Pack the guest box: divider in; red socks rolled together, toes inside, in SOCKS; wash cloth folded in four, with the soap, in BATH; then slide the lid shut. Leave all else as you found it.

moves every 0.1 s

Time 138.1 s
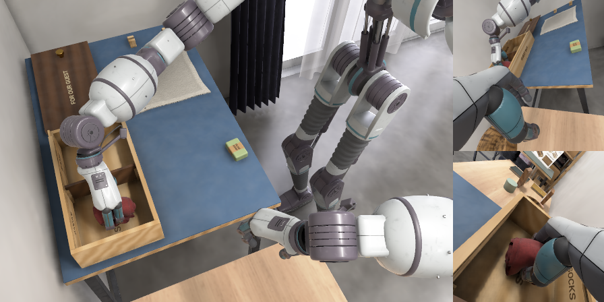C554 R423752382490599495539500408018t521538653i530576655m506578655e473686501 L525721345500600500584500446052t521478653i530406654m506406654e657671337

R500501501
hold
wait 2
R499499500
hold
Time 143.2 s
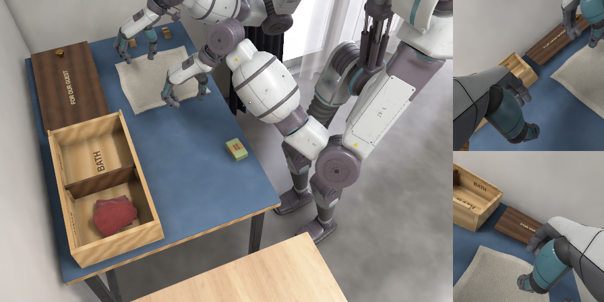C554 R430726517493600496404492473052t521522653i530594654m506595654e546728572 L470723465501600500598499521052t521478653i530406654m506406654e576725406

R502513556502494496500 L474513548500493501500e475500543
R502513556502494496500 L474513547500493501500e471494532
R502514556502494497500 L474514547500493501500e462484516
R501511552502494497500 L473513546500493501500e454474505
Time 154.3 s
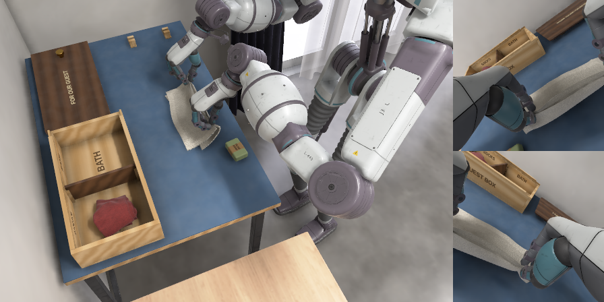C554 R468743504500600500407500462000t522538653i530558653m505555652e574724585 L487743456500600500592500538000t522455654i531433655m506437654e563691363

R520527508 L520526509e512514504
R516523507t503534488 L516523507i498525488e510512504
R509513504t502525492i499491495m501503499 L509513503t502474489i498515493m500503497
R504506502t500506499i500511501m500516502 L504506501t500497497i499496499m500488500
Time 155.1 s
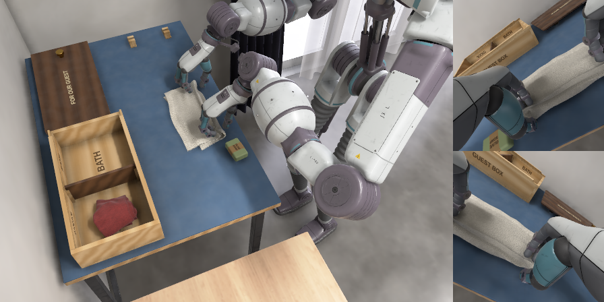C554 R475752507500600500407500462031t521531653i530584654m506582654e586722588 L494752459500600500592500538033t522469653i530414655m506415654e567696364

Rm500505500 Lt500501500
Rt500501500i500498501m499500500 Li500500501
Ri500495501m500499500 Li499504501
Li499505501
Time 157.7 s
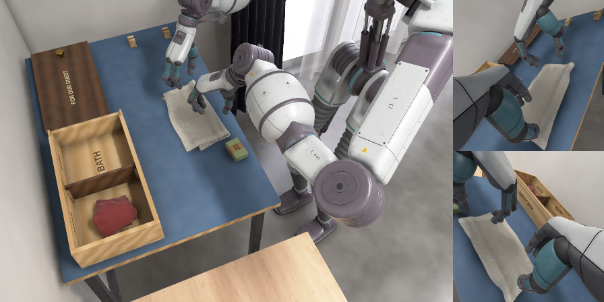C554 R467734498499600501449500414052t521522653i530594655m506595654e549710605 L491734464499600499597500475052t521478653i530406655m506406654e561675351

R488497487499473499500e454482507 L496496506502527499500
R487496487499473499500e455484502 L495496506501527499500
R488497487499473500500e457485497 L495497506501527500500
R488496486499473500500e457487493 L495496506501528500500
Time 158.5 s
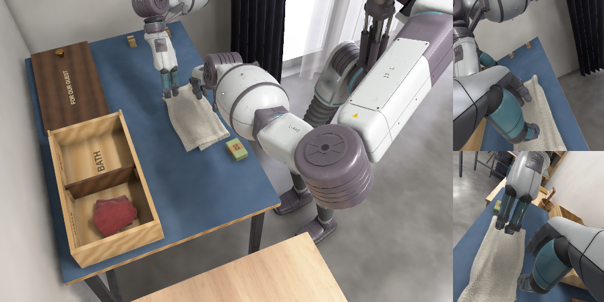C554 R457731487500600500525500403052t521522653i530594655m506595654e513699599 L487731470499600499551499414052t521478653i530406655m506406654e547646348

R491498489499479500500 L495497504501521499500
R495499494 L497499502501511499500
R499498498500498500500
hold
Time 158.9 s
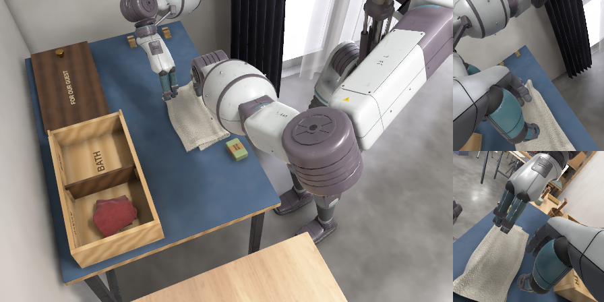C554 R455731485500600500538500407052t521522653i530594655m506595654e506699594 L486731470500600500537500407052t521478653i530406655m506406654e541638350

hold
hold
R499501500
R499501500
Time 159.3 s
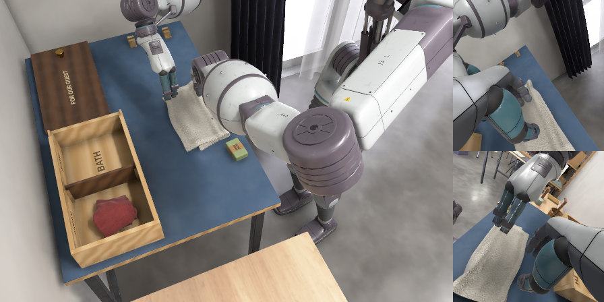C554 R455731485500600500538500407052t521522653i530594655m506595654e506699594 L486731470500600500538500407052t521478653i530406655m506406654e541638350

hold
hold
R506502506495500498500t500503500i500498500m500499500 L501502486503500502500t500497500i500502500m500501500
R513505511489500495500t500507500i500495500m500495500 L502505471505500503500t500493500i500505500m500505500
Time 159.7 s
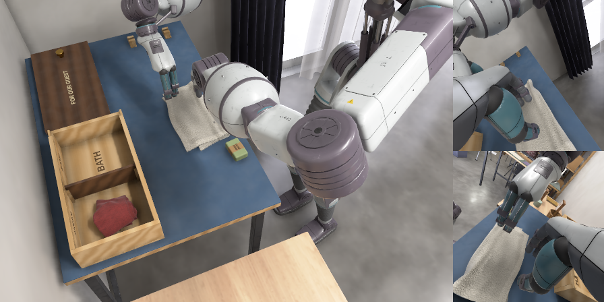C554 R456731486502600495538495407050t521523653i530593655m506594654e508699595 L486731467499600502538503407050t522477653i530407655m506406654e543638349

R525508511486500494500t500510500i500491500m500492500 L503507462507499503500t500490500i500509500m500508500
R536508506486500494500t500511500i500489500m500489500 L504506462507500502500t500489500i500510500m500510500
R544510501486500494500t500510500i500489500m500489500 L503507463507500502500t500490500i500511500m500511500
R547512495486500494500t500509500i500489500m500489500 L501508465507500503500t500491500i500511500m500511500
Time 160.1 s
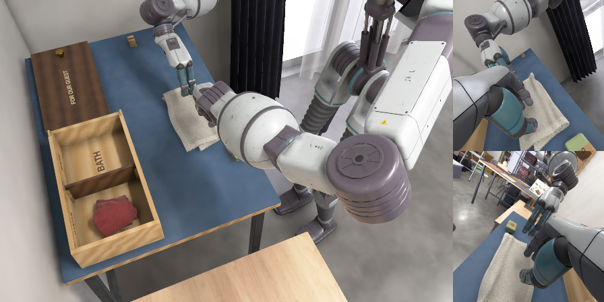C554 R472734487510596475536473411025t522536653i530581655m506582654e524703603 L487734452495599512537513408026t522464653i530419655m506418654e558641338

R542514484489500496500t500502500i500494500m500495500 L497511470508500503500t500494499i500505499m500502500
R536514472493500497500t500503500i500496500m500495500 L494514475509500503500t500502500i500501500m499500500
R528513464495500498500t500502499i500497499m500499500 L490518484510500504500t500501500i500502500m500502500
R523514460496500498500t501513496i500491497m500496498e510522474 L487521492511500505500t500500501i500500501m500502500
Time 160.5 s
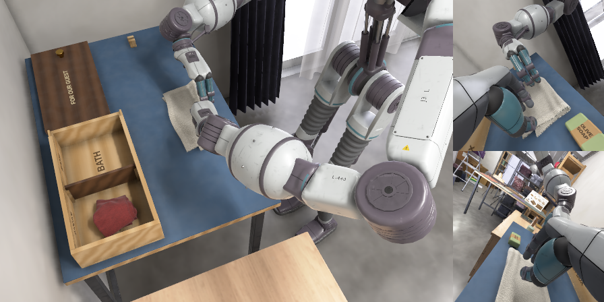C554 R486740474514593465535462414015t522540653i530575654m506576654e536710600 L484740444490596526536528411020t522463653i530423655m506422654e573654334

R520514459497499498500t500501500i500499500m500499500e508523471 L487522499510500504500t501486496i500508497m500504498
R519513461497500498500t500505499i500497499m500498499 L489521503507499504500t500499500i500501500m500501500
R516515469497500499500t501511497i500493498m500496499 L492519504504499503500t500501500m500499500e504524510
R512518478t500497501i500502501m500501501 L496517503t500493498i500506499m500503500
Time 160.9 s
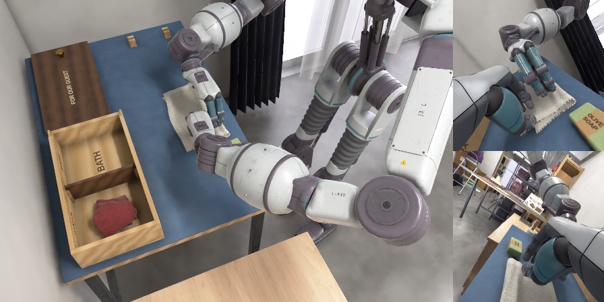C554 R494746460516591462534458416000t522550650i530568652m506573653e539718589 L480748445486593535535537414015t522459652i530425655m506423654e578669339

R507520487t499494502i500505502m500501501 L498516501t500503501i500499500m500500501
R503519492 L499515500500500500500t500498500i500503499m500501500
R502513496 L501510501t501490497i500506498m500504499
L500503501t500502501i500498501m500501500
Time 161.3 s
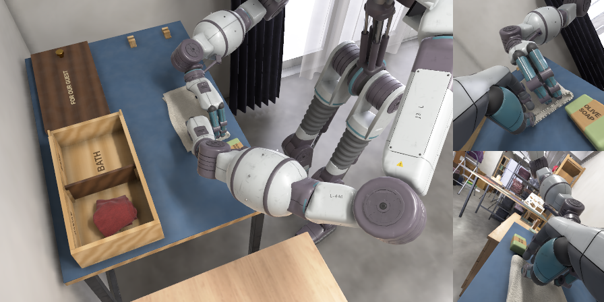C554 R495752456516591461534458416011t521543653i530574655m506575654e541721585 L480752445486593535535537414002t522451651i530431653m506426654e578674341

Rt500497501i500501500 Lt499506502
Rt500496501 Lm500498501
Lt499507502
Rt500495501 L500502497t499507501
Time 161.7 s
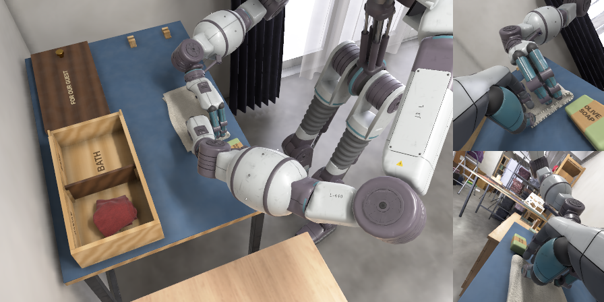C554 R495752457516591461534458416011t521544652i530575655m506575654e541721585 L480752445486593535535537414010t522455652i530425655m506425654e578674341

Rt500494502 L501503494t499507502
L501504494t499508502
Rt500493502 L501507497t499509502
R502502501 L500508499t499510502
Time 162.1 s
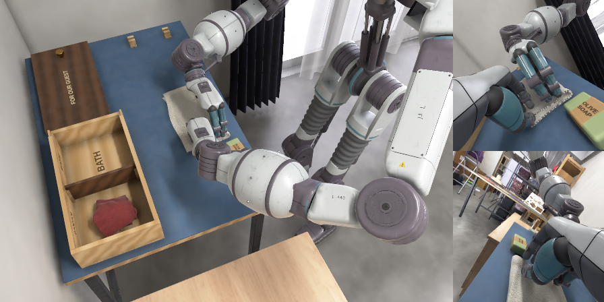C554 R495752456516591461534458416011t521543653i530575655m506575654e541721585 L480753444486593535535538414009t522454652i530425655m506425654e579674341

R506503503t501493501 Lt499512503
R508503504t501493501 Lt499514503
R509503504t502492501 Lt498515503
R510503503 Lt498516504
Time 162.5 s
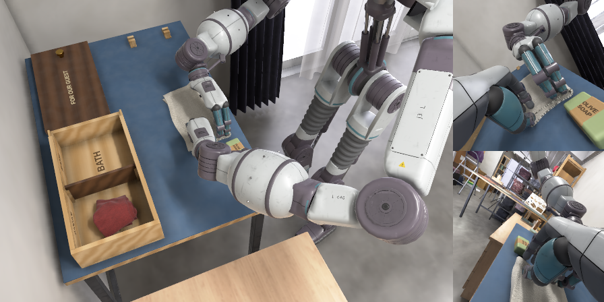C554 R498752458516591461534458416012t519543652i530575655m506575654e543720587 L480753444486593535535537414008t522454652i530425655m506425654e579674341

R510502503t504492502 Lt498517504
R510503504t505492503 Lt498518504
R510503505 Lt498519503
R509503504t507492503 Lt498520503
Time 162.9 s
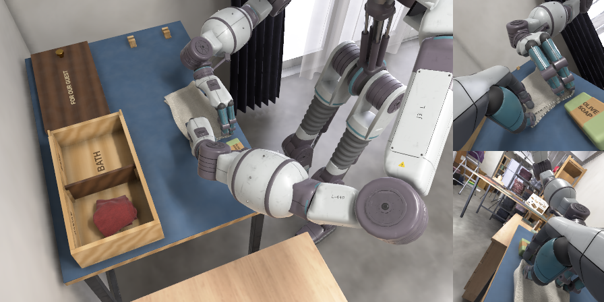C554 R502752459515591461535458416012t517542653i530575655m506575654e546720589 L480753444486593535535537414009t523455652i530425655m506425654e579674341

Rt508491502 Lt497521503
Rt509491502 Lt497521504
Rt510491502 Lt496522504
Rt510491502 Lt496522504
R500496503t511487502i500503500m500504500 L501504497t496523503
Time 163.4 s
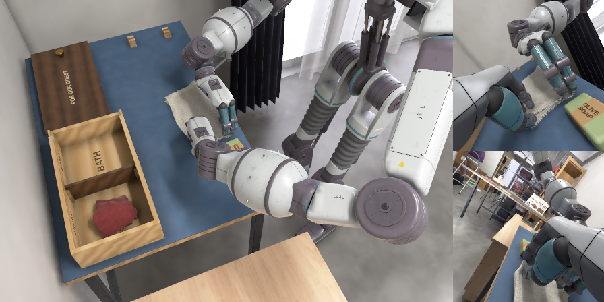C554 R503751459515591461535458416013t518542653i530575655m506575654e546720590 L480753444486593535535538414010t523456652i530425655m506425654e579674341

R498486506t511482501i500507500m500508500 L501496497t495523503e501495496
R492480511501500500500t508479500i500510500m500510500 L501489496t495523503e501490494
R485479518502500501500t503481499i500511500m500511500 L501485496t496518502i500499500m500499500e502488494
R479483524503499501500t495494499i500511500m500511500 L504483498499500500500t499511500i500495500m500495500e501484493
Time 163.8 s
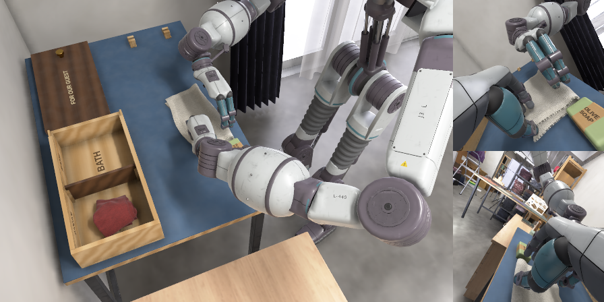C554 R501746462515591462535459416040t529523654i530583655m506583654e543717594 L480749443486593534535537414030t519475656i530425655m506425654e579670338

R476486528504499501500t492501500i500509500m500509501 L508483500497500499500t502497498i500492500m500492500
R474488530505499502500m500506500e483484515 L512485502495499497500t503493498i500490500m500490500
R473489531505499502500t496503500e484484515 L514487502494499497500t503494498i500489500m500489500
R473490531505499502500e484483515 L514488501494499497500t502502499i500489500m500489500
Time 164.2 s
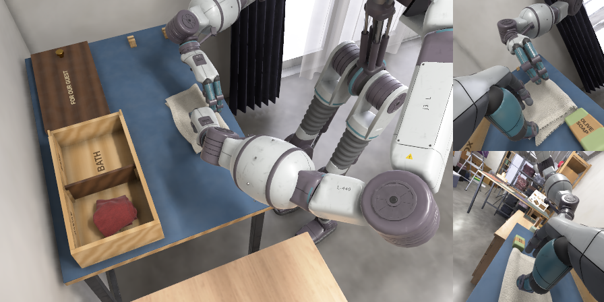C554 R489739476513594468537466414052t522521654i530594655m506594654e537710600 L484742443488595528537531412039t521474654i530415655m506414654e577659334

R473490530505499502500e483482515 L515488501494499497500i500491500m500491500
R473490525506499503500e479483510 L514487503494499496500m500495500
R473491517508498503500e475485504 L513488507493499496500
R474492509509498504500 L511488516492499496500
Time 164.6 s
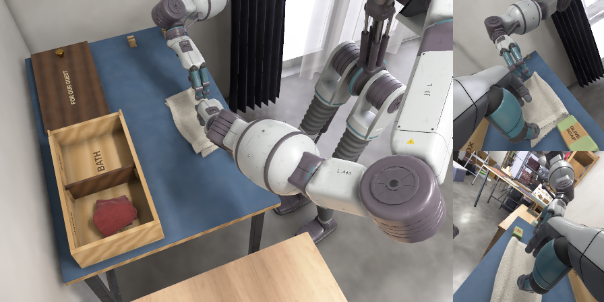C554 R478735486510597476540474412052t521521653i530594655m506594654e529703605 L491737444492598519540521411052t522478653i530406655m506406654e571645332

R475493503510498504500 L508487527492499496500
R477495499510498504500 L505491537492498495500
R478494495510498504500 L501493542492497496500
R479494492509498504500 L498493544493497497500
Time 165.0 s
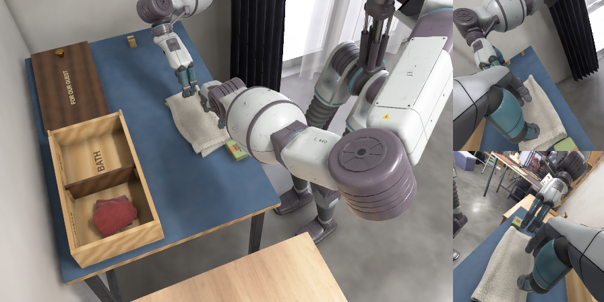C554 R468732487504599490544489411052t521521653i530594655m506594654e515699601 L493733457496600507543508410052t522478653i530406655m506406654e557637339

R480495491509498504500 L498494544493498496500
R485496493507499503500 L498494532495498497500
L499497516
R500500500501500501500
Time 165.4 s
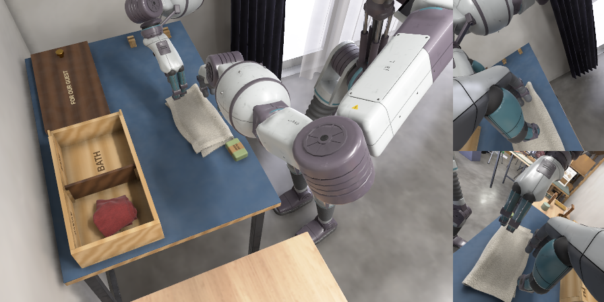C554 R461731485501600500545500411052t521521653i530594655m506594654e507698595 L492731470500600500546500411052t522478653i530406655m506406654e546641347

L501500499500500501500
hold
hold
hold
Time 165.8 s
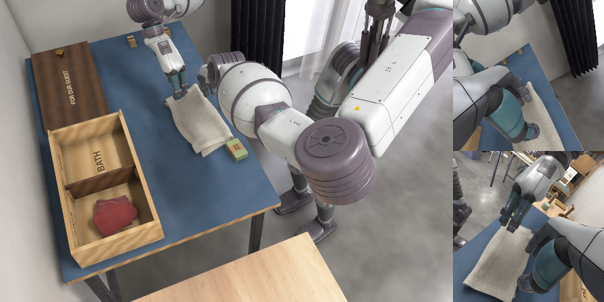C554 R462730485500600500546500411052t521521653i530594655m506594654e507697596 L492731470500600500546500411052t522478653i530406655m506406654e546641347

hold
hold
hold
R501501500
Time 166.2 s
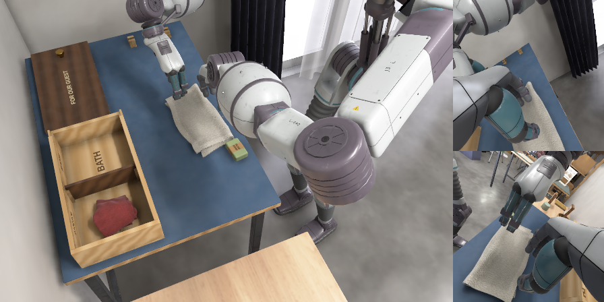C554 R461731485500600500546500411052t521521653i530594655m506594654e507697596 L492731470500600500546500411052t522478653i530406655m506406654e546641347

hold
hold
hold
R505512487500499500500 L497514507
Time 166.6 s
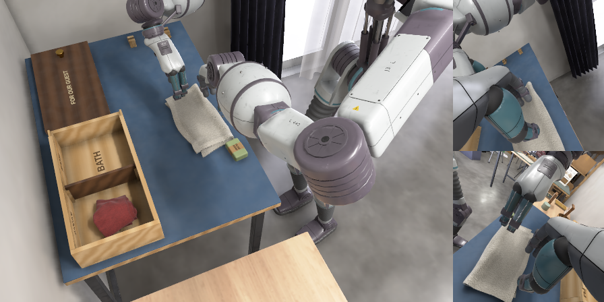C554 R462731485500600500546500411052t521521653i530594655m506594654e507697596 L492731470500600500546500411052t522478653i530406655m506406654e546641347

R510525475500498500500 L494528513500499500500e489522514
R513533469500498499500 L492537517500498499500e488530518
R511531469 L491534516500498500500e491529517
R511529472499499501500 L493530514e495525515
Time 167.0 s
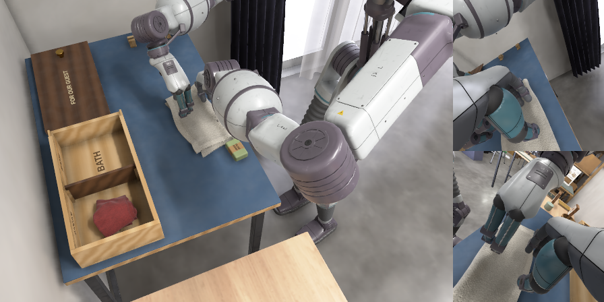C554 R466742474500600500547500412052t521521653i530594655m506594654e508705587 L489743476500600500548500412052t522478653i530406655m506406654e542651354

R511530478500498500500 L497528510500499501500e498523512
R507526487 L499523505
R502521495 L499519501
R501513499 L499511500
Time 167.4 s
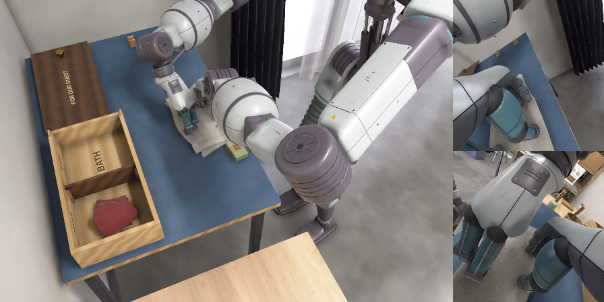C554 R469753468501600500549500413052t521521653i530594655m506594654e510710581 L488753478500600500548500413052t522478653i530406655m506406654e541658358

L500505500
Ri500501500
Lm500499501
Rt500503500i500499500m500499500 Lt500496500i500501500m500501501
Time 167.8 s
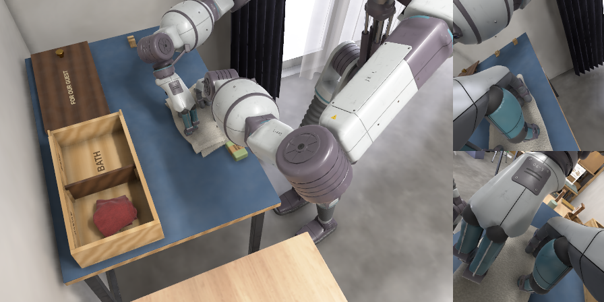C554 R469753467500600500549500413052t521521653i530593654m506594654e510710581 L488753479499600500549500413052t521479653i530407654m506407654e542659358

Rt500506500i500496500m500496500 Lt500493500i500505500m500504501
Lt500494500
Ri500495500m500496500 Lt500495500m500505500
Rt501505500i500495500m500496500 Lt500495500i500505500m500505500
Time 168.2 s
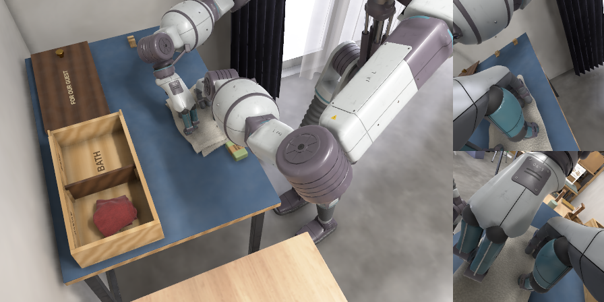C554 R469753468500600500549500413046t521524653i530590654m506590654e510710581 L488753479499600500548500413044t521475653i530410655m506410654e541659358

Rt501505500m500496500 Li500505500m500505500
Ri500495500m500496500 Lt500495500m500505500
R499504501t500506500i500495500m500496500 Lt501495500i500505500m500505500
Ri500495500m500496500 Lt501494500i500505500m500505500
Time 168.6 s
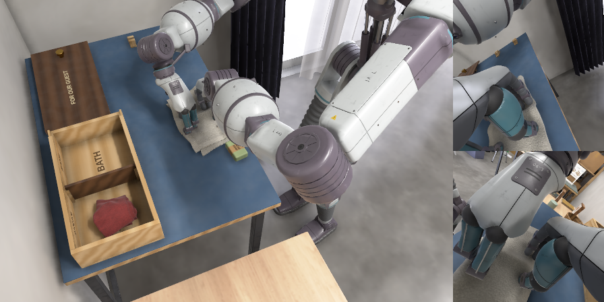C554 R469753468500600500549500413039t521527654i530586655m506586654e510710581 L488753479499600500548500413036t521472654i530415655m506416654e541659358

Rt500506499i500495500m500496500 Lt501494500i500505500m500505500
Rt500506499i500495500m500496500 Lt500494499i500505500m500505500
Rt500506500i500495500m500496500 Lt500494499i500505500m500504500
Ri500495500m500496500 Lt500494499i500505500m500504500
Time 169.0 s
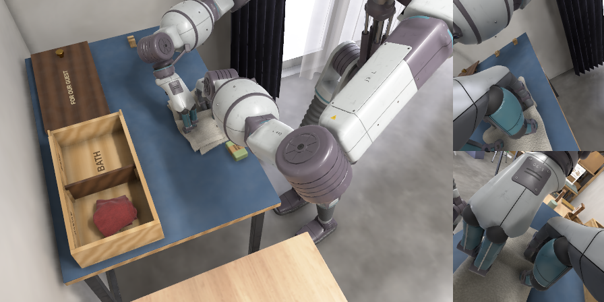C554 R469753468500600500549500413028t521532653i529581655m506581654e510710581 L488753479499600500548500413026t521467653i530421655m506421654e541659358

Rt500504500i500495500m500496500 Li500505500m500504500
Rt500506500i500494500m500496500 Lt501496500i500505500m500504500
Rt500506500i500494500m500496501 Lt501496500i500506500m500504500
Rt500506500i500494500m500496501 Lt500495500i500506500m500505500
